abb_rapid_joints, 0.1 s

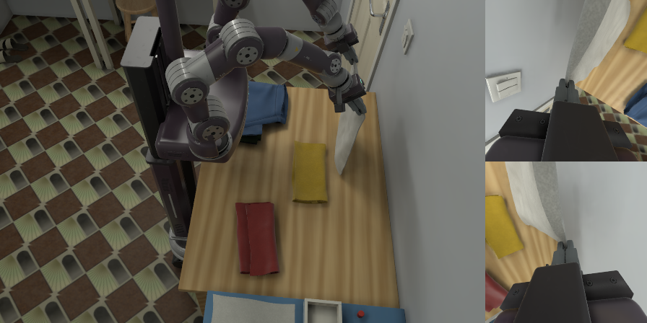R joints -23 -15 62 79 -32 22 -46, 504 -45 1171, 59 4 -81, 80 8 59, 6. L joints -4 15 -2 129 -41 6 -42, 492 177 1172, 56 3 -83, -82 -8 -56, 4. Torso joints 824. Base. Camera 239 -931 2140, -6 56 -83, 100 10 -1
T_ROB_R: MoveAbsJ [-23.5,-14.6,61.8,78.8,-31.7,22.4,-45.6], vmax, fine, tool0;
T_ROB_R: g_MoveTo 6.1;
T_ROB_L: MoveAbsJ [-3.6,15.2,-2.2,128.6,-41.0,5.8,-41.6], vmax, fine, tool0;
T_ROB_L: g_MoveTo 4.4;
Set_torso [823.7];
Set_base [0.0,0.0,0.0];

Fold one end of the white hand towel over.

T_ROB_R: MoveAbsJ [-18.2,-10.9,50.4,86.9,-29.7,19.9,-49.8], vmax, fine, tool0;
T_ROB_R: g_MoveTo 7.3;
T_ROB_L: MoveAbsJ [-8.6,15.7,-2.2,123.2,-39.7,9.5,-41.3], vmax, fine, tool0;
T_ROB_L: g_MoveTo 0.0;
Set_torso [822.0];
Set_base [-0.1,0.0,0.0];
